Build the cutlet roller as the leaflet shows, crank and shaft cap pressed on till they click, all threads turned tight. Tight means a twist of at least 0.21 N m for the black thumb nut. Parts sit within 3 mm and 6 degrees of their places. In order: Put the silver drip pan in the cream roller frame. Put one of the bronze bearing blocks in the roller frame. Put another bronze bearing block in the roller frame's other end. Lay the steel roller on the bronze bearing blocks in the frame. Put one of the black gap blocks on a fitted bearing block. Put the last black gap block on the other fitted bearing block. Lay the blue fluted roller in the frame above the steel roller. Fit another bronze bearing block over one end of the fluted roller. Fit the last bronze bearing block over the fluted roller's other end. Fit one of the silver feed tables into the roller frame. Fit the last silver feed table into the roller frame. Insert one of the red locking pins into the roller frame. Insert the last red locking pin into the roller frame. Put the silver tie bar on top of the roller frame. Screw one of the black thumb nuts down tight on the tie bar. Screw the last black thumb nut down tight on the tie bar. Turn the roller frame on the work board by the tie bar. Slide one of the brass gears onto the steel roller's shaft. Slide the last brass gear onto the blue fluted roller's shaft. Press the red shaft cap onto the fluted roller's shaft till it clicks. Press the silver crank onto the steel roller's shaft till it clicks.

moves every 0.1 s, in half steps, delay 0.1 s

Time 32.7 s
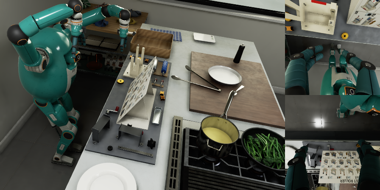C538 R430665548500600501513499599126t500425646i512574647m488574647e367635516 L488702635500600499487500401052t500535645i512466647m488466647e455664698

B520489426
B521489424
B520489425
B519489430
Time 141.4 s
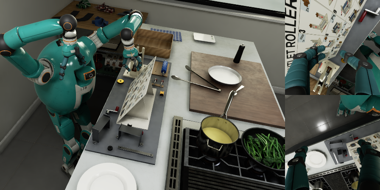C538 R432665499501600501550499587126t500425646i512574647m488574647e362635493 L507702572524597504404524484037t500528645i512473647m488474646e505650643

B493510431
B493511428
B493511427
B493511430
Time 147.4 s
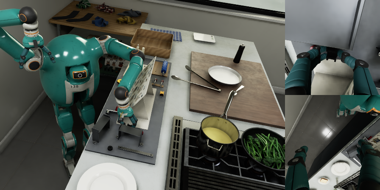C538 R390665507501600500583499556126t500425646i512574647m488574647e325635533 L508751496523597493407524527024t500521646i512480647m488479647e511681571

Lt500481493i500514495m500512496
L500498500
L500492500t500483493i500514495m500512496
L500478500
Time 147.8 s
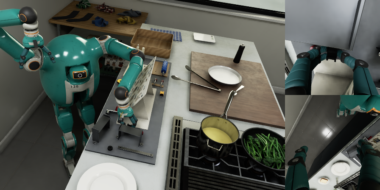C538 R390665507501600500583499556126t500425646i512574647m488574647e325635533 L508751497523597493407524527021t500519645i512481646m488481646e511681571

L497462501
L494440500
L491418501
L487398500
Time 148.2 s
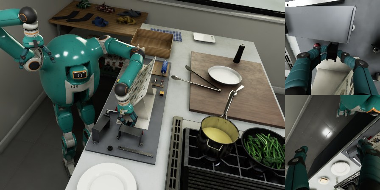C538 R390665507501600500583499556126t500425646i512574647m488574647e325635533 L507743497523597493407524527021t500519645i512481646m488481646e511677572

L483388500501498498500e475440504
L469390503500494500500
L454400509500486500500
L437418515501474503500
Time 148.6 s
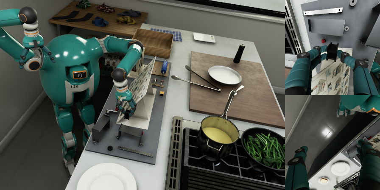C538 R390665507501600500583499556126t500425646i512574647m488574647e325635533 L503720497524597493406525525021t500519645i512481646m488481646e506665573

L421434524501460503500
L417444535501448503500
L424450549501442503500
L442452564501438503500
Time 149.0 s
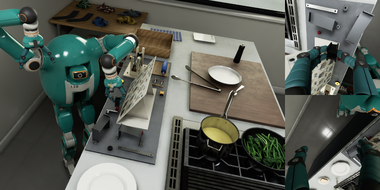C538 R390665507501600500583499556126t500425646i512574647m488574647e325635532 L487704503523597500403523498021t500519645i512481646m488481646e498657572

L467452577500436500500
L495454588501438498500e512446555
L519456594503440499500e516440572
L534458593503448499500
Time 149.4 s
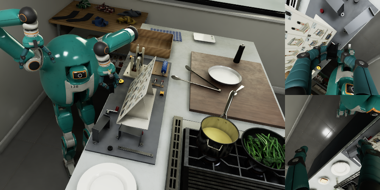C538 R390665507501600500583499556126t500425646i512574647m488574647e325635533 L479694519520597510413522455021t500519645i512481646m488481646e498647580

L542466584503460499500
L540476566503472499500e527480561
L531484543503486499500e509478546
L517490523503494499500e500484528
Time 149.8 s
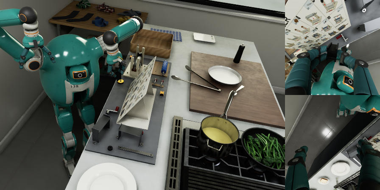C538 R390665507501600500583499556126t500425646i512574647m488574647e325635533 L486687537517597516431523431021t500519645i512481646m488481646e504639595

Le498492512
L502502501
hold
hold
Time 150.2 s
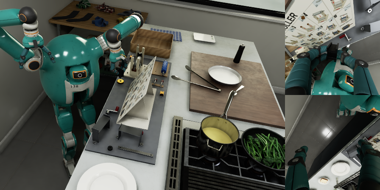C538 R390665507501600500583499556126t500425646i512574647m488574647e325635533 L488686540517597518433524430021t500519645i512481646m488481646e504637598

B498502505
L500498500 B494508517
B488516534
B482523548
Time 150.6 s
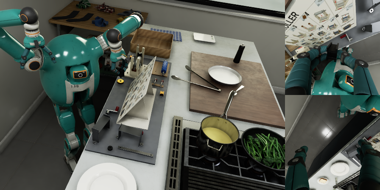C538 R392665508501600501582499558126t500425646i512574647m488574647e327635533 L489686543517597519435525428021t500519645i512481646m488481646e505637602

B478527557
B478528558
B480525553
B485519542
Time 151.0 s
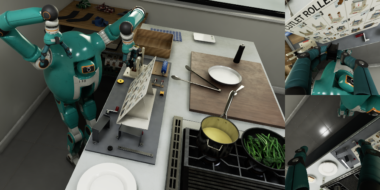C538 R412665522501600500571499570126t500425646i512574647m488574647e342635535 L502686572513597520447524419021t500519645i512481646m488481646e507637632

B491511526
B496505511
B498506511
B495513524
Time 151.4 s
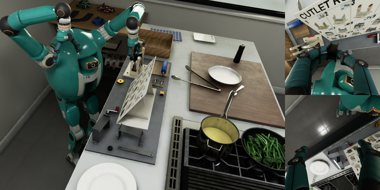C538 R421665530501600500565500576126t500425646i512574647m488574647e351635537 L507686588511597521454524414021t500519645i512481646m488481646e507637648

B491521539
B488528550
B487531555
B487530555
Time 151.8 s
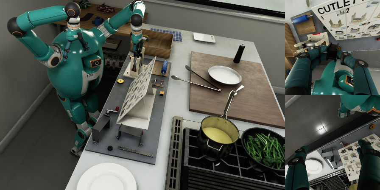C538 R433665539501600501557499582126t500425646i512574647m488574647e363635539 L512686605509597523463525410021t500519645i512481646m488481646e506637666

B489526549
B492521539
B494514526
B497505511
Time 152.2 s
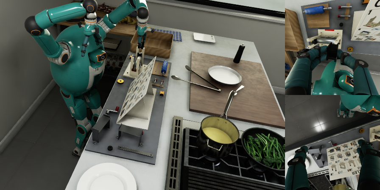C538 R449665556501600500544499590126t500425646i512574647m488574647e379635545 L518686633506597524477524406021t500519645i512481646m488481646e503637692

L498500495
hold
hold
hold
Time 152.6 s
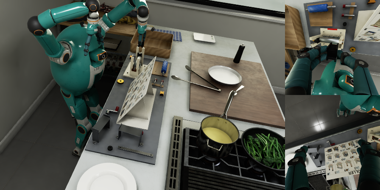C538 R450665557501600501542499591126t500425646i512574647m488574647e381635546 L517686636505597524479525405021t500519645i512481646m488481646e502637695

hold
hold
hold
hold
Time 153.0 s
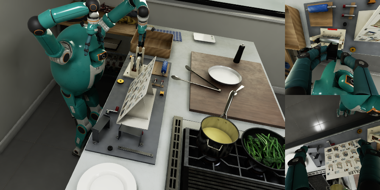C538 R450665558501600501542499591126t500425646i512574647m488574647e381635546 L518686637505597524479524405021t500519645i512481646m488481646e502637695

hold
L496508500
L489520500
L484534498
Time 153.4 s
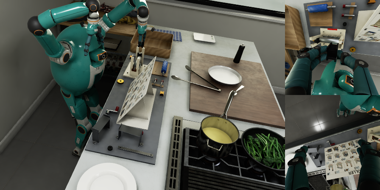C538 R450665558501600501542499591126t500425646i512574647m488574647e381635546 L517686636505597524479525405021t500519645i512481646m488481646e502637695

L479546499
L477554498
L477552500
L481538499
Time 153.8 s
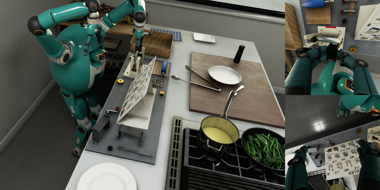C538 R450665558501600501542499591126t500425646i512574647m488574647e381635546 L513696636505597524479525405021t500519645i512481646m488481646e503639696

L487522500
L494512500
hold
hold
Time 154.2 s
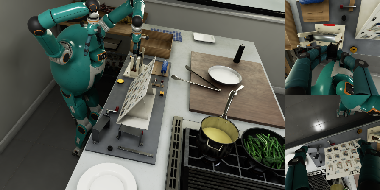C538 R450665558501600501542499591126t500425646i512574647m488574647e381635546 L510702636505597524479525405021t500519645i512481646m488481646e504640696

L500500500
hold
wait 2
L500504500496500500500
L500510500493498502500
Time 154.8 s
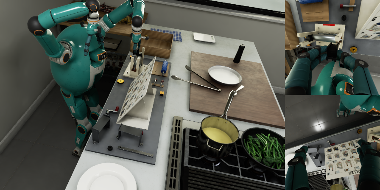C538 R450665558501600501542499591126t500425646i512574647m488574647e381635546 L510702636505597524479524405021t500519645i512481646m488481646e505640696

L501518503492496504500e503504514
L501524503492496504500
L500524500
L500524500
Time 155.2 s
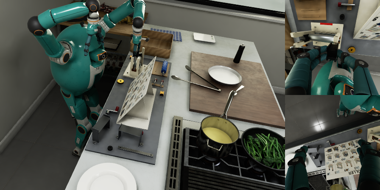C538 R450665558501600501542499591126t500425646i512574647m488574647e381635546 L510706636503598518481519404021t500519645i512481646m488481646e505642699

L500520500
L500520500
L500528500
L500538500
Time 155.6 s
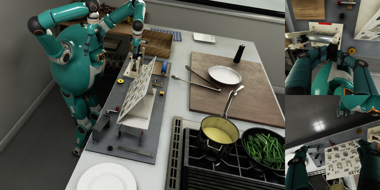C538 R450665558501600501542499591126t500425646i512574647m488574647e381635546 L510711636503598518481519404021t500519645i512481646m488481646e507643699

L500548500t500483493i500513496m500513496
L498556499498500499500
L498556499e510514491
L498552499
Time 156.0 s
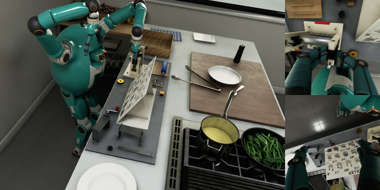C538 R450665558501600501542499591126t500425646i512574647m488574647e381635546 L510722636503598518481518404020t500519645i512481646m488481646e510647697

L498542499
L498530499
L498518499
L498510499
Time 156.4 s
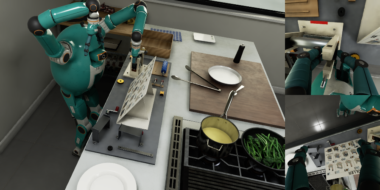C538 R450665558501600501542499591126t500425646i512574647m488574647e381635546 L510730636503598518481518404020t500518645i512481646m488481646e511650696

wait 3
Lt500491497i500507498m500507498
Lt500501500i500501500m500501500
Lt500502500i500499500m500499500
Lt500503500i500497500m500497500
Lt500503500i500496500m500496500
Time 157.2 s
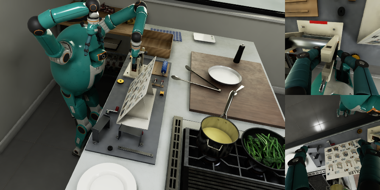C538 R450665558501600501542499591126t500425646i512574647m488574647e381635546 L510731636503598518481518404024t500520646i512480647m488479646e512650695

Lt500505500i500495500m500495500
Li500497500m500497500
Lm500499500
hold
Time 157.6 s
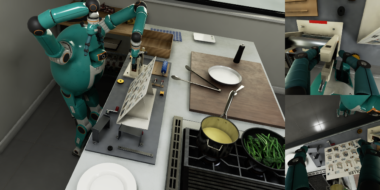C538 R450665558501600501542499591126t500425646i512574647m488574647e381635546 L510731636503598518481518404033t500525646i512475647m488475646e512650695

hold
L500494500
L500482500
L500464500
L502444501
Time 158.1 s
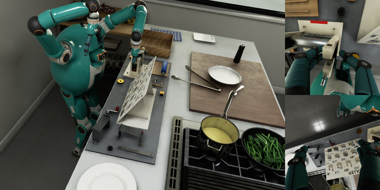C538 R450665558501600501542499591126t500425646i512574647m488574647e381635546 L510728636503598518481518404034t500526646i512475647m488475646e511650696

L503430499
L501426498e479472509
L500438500e482476504
L500456500e486482503
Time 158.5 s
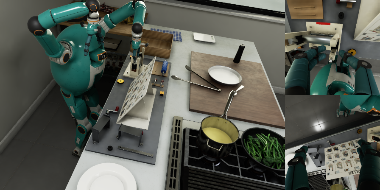C538 R450665558501600501542499591126t500425646i512574647m488574647e381635546 L510714636503598517481518403034t500526646i512475647m488475646e508645698

L500476500
L500490500
hold
hold
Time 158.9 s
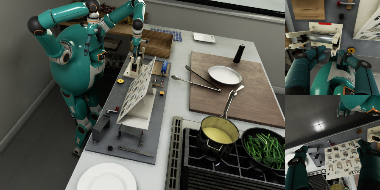C538 R450665558501600501542499591126t500425646i512574647m488574647e381635546 L510709636503598518481518403034t500526646i512475647m488475646e506642699

L502486501500496500500t500504500i500496500m500496500
L506476502500492500500t500509500i500491500m500491500
L516474510497480497500
L529482519496468494500
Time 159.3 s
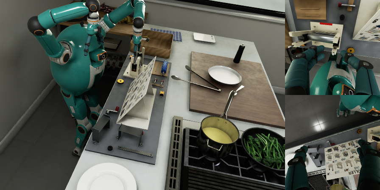C538 R450665558501600501542499591126t500425646i512574647m488574647e381635546 L511706636502598517485518403045t500531646i512470647m488470647e506642699

L550500531494454493500
L568522540492444493500t500501500
L583542548492440493500
L588556551494438493500e513526541
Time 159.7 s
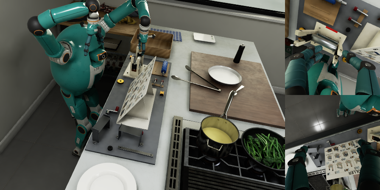C538 R450665558501600501542499591126t500425646i512574647m488574647e381635546 L523707643502599513522512403051t500535646i512466647m488466646e506643707

L589562554494438493500e512528536
L589562554492438493500e513530535
L591560555491438495500
L591566555493438495500
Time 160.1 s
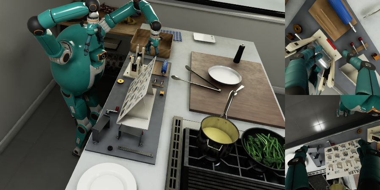C538 R450665558501600501542499591126t500425646i512574647m488574647e381635546 L543720655500600508564506423052t500535646i512466647m488466646e509649715

L591562555493438495500
L587560553492438497500
L578554548494444498500
L566546539494454498500
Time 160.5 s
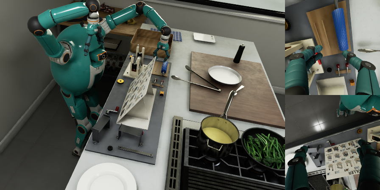C538 R450665558501600501542499591126t500425646i512574647m488574647e381635546 L562734666499600502592502461052t500535646i512466647m488466646e513658718

L547534528496468499500
L530522517499480497500
L514510507501490498500
L506504502
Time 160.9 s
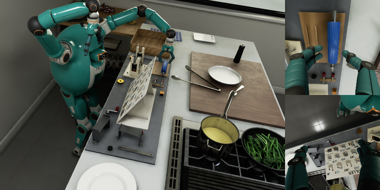C538 R450665558501600501542499591126t500425646i512574647m488574647e381635546 L571740672500600500598500482052t500535646i512466647m488466646e516664718

hold
L500500500498500499500
hold
hold
